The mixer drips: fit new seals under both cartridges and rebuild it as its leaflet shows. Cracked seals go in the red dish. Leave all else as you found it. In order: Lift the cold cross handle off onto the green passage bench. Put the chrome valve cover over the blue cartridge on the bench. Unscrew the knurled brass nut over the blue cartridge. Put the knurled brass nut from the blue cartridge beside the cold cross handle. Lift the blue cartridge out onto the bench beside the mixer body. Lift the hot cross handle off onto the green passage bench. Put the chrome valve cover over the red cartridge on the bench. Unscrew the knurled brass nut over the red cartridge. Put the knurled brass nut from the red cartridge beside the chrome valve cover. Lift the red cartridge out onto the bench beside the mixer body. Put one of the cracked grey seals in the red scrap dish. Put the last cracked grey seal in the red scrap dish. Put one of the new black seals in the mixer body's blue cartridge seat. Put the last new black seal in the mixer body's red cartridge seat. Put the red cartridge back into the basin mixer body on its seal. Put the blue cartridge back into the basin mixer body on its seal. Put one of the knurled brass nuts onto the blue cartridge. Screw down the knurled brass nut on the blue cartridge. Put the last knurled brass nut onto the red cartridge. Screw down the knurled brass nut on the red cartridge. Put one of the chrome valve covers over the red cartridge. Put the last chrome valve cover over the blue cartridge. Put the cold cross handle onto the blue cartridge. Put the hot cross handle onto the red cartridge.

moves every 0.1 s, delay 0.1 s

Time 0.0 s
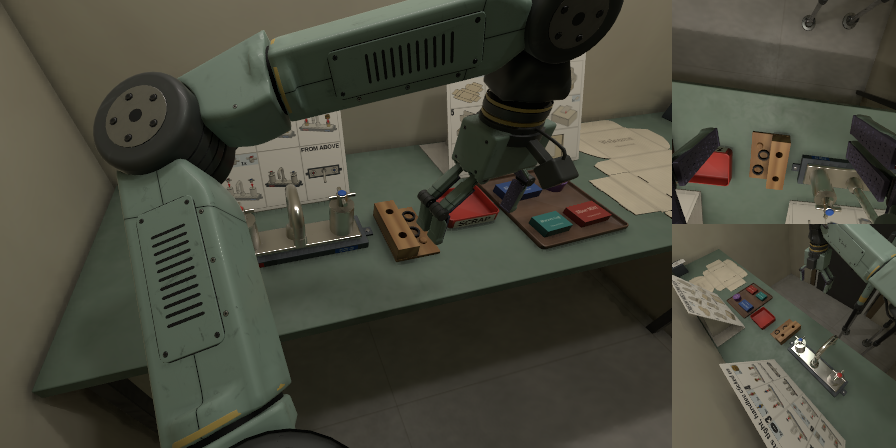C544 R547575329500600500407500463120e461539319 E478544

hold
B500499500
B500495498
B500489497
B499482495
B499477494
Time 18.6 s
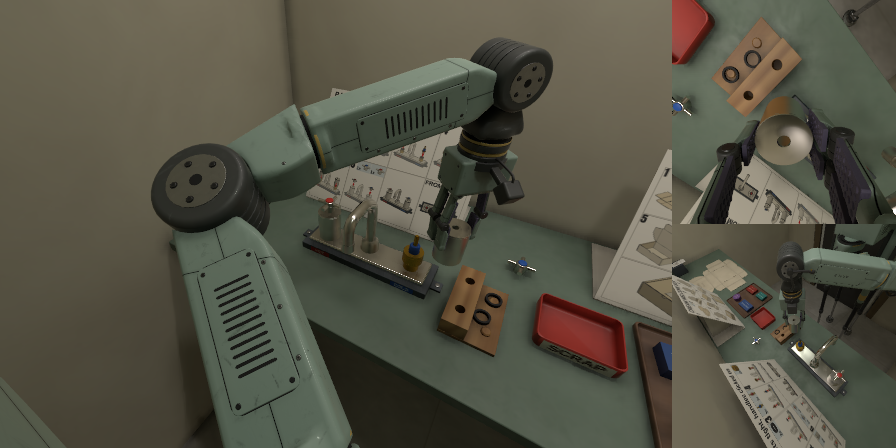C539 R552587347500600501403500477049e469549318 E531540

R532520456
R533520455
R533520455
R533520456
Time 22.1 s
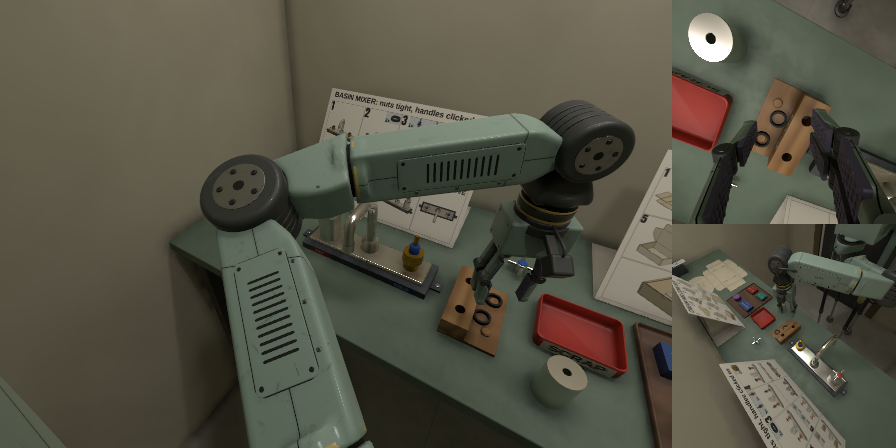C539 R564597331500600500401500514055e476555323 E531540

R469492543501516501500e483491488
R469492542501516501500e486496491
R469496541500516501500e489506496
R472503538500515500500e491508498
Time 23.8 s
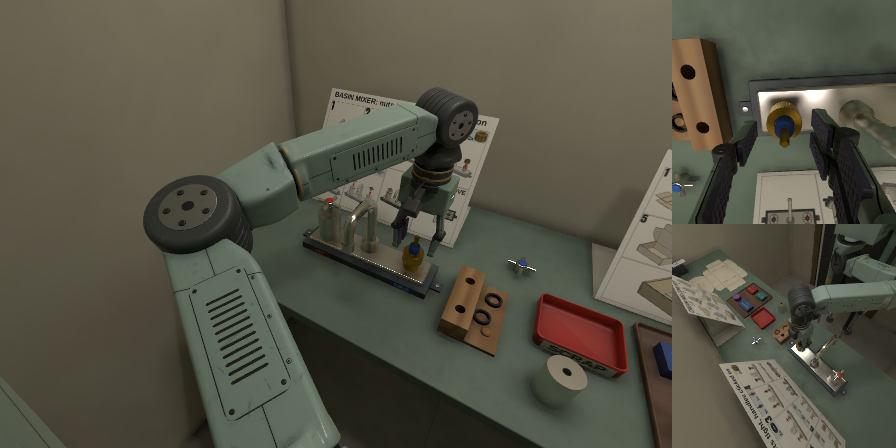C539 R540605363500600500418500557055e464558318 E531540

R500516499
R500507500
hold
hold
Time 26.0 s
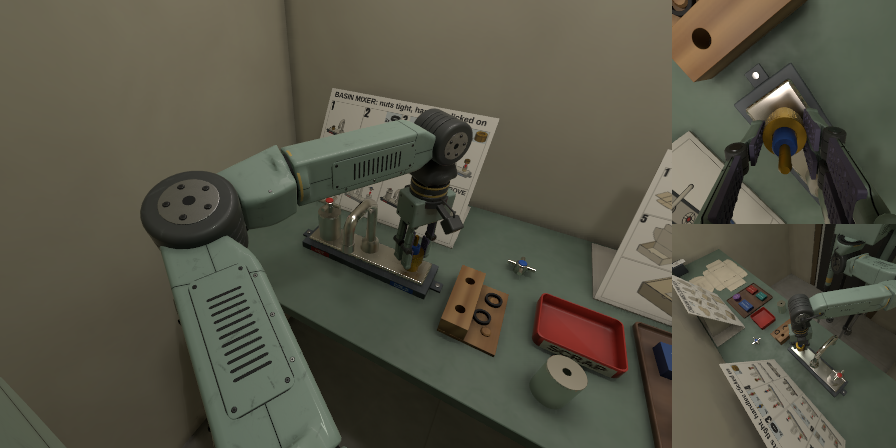C539 R541612363500600500413500451039e463556317 E531540

R500500499500444500500
R500500499500444500500e499497498
R500500499500444500500
R500500499500444500500e499496498
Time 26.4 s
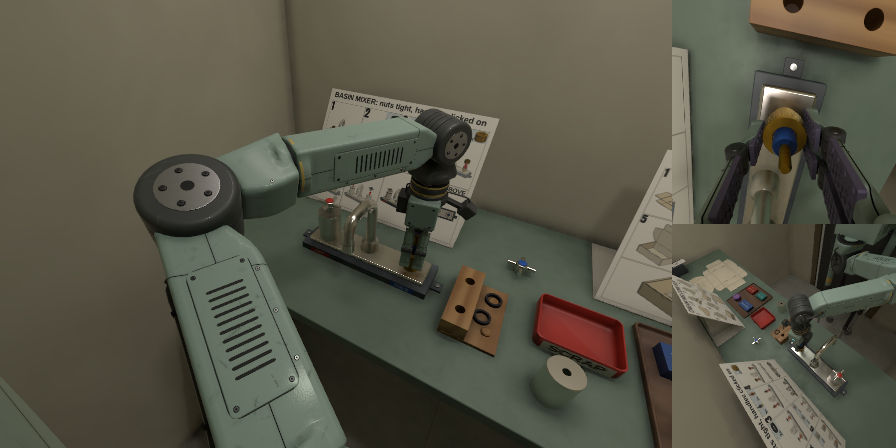C539 R541612364500600500474500403039e464551316 E531540

R500500499500445500500e498503500
R500500499500444500500
R500500499501444500500e499499499
R500500499501444500500e498505501
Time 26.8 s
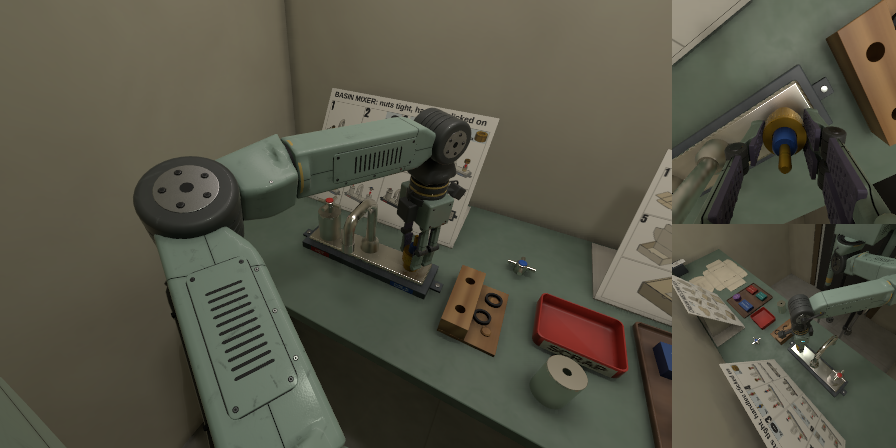C539 R540612364500600500552500415039e464550315 E531540

R500500499500445500500
R501500499500445500500e501496499
R501500499500443500500e500501500
R501500499500445500500
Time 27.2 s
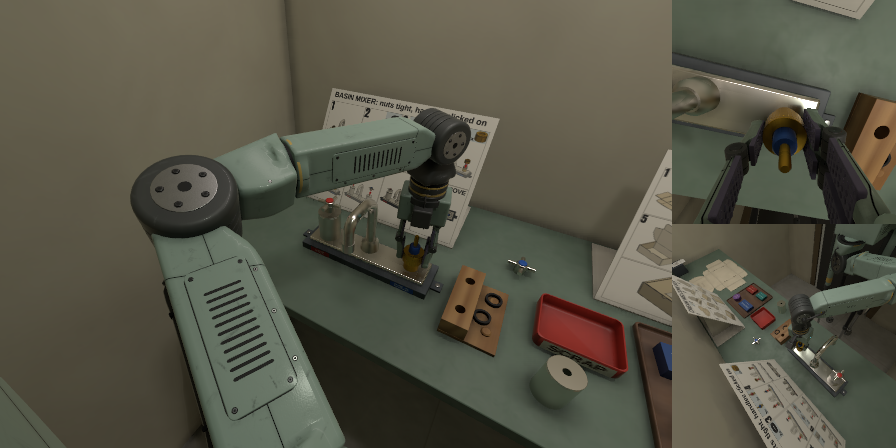C539 R540612364500600500598500479039e464550315 E531540

R501500499500443500500e501497499
R501500499500443500500e499503501
R501500499500445500500
R501500499500445500500e500502501
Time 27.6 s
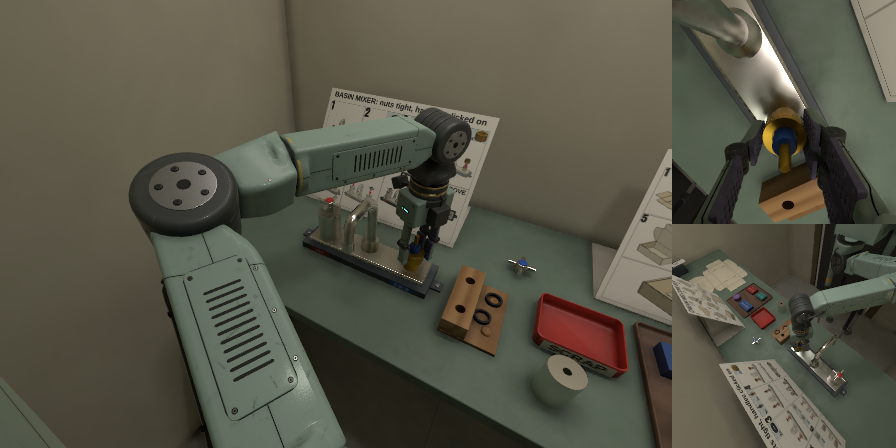C539 R540612363500600500583500556039e464550315 E531540

R501500500500444500500e500504502
R501500500500448500500
R501501500500467500500
R501501500500486500500
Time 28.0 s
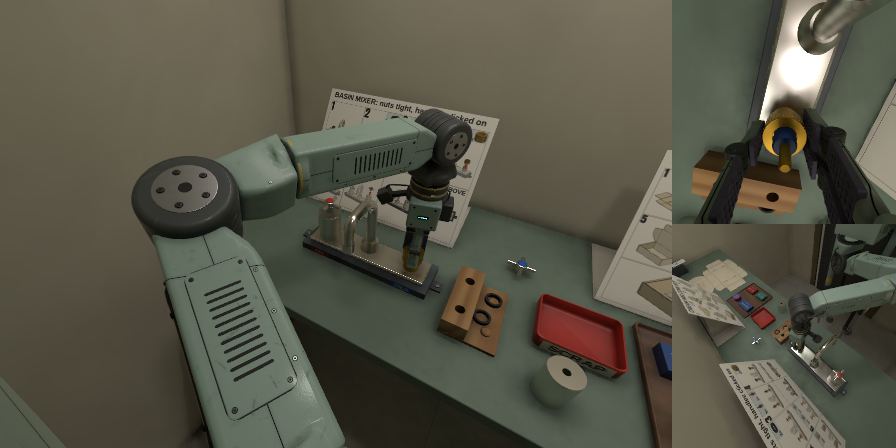C539 R540612363500600500520500598039e464550315 E531540

hold
hold
R500500500500500500500
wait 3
R500500500500500500515
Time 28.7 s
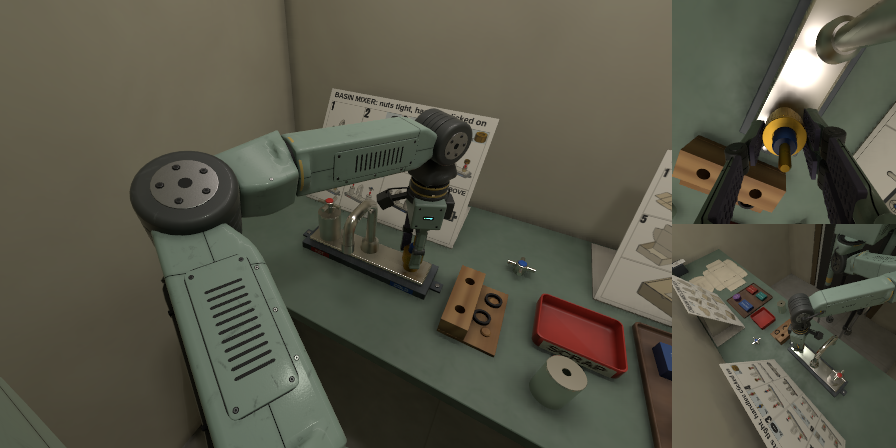C539 R540612363500600500507500600039e464549315 E531540

R500500500500500500509
hold
hold
R500500500500502500500
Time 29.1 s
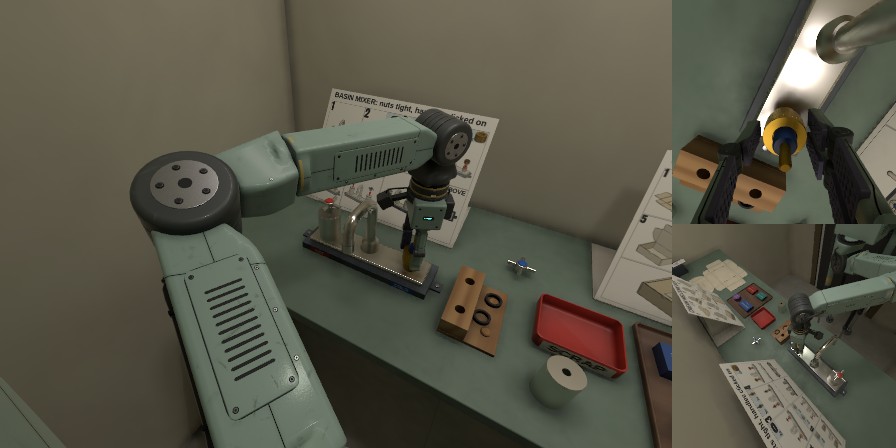C539 R540612363500600500507500600048e464549315 E531540

R500500500500519500500
R500501500500540500500
R500501500500552500500
R500500500500555500500
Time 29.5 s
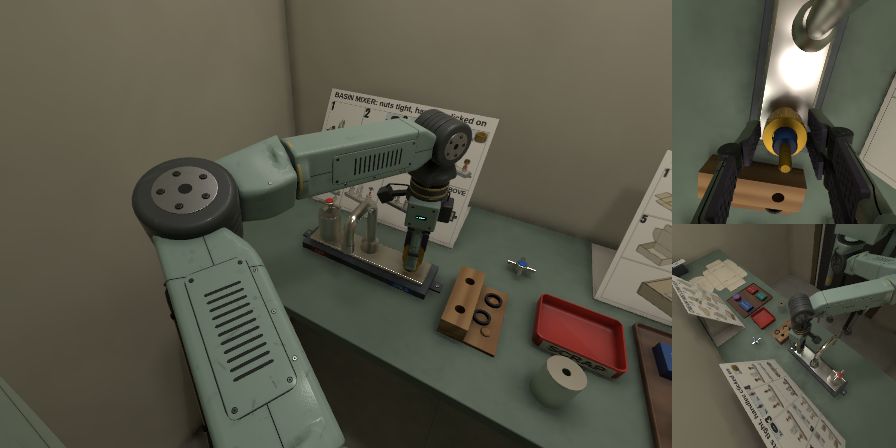C539 R540612363500600500542500591048e464551315 E531540

R500500500500557500500
R500500500500556500500
R500500500500555500500
R500500500500557500500
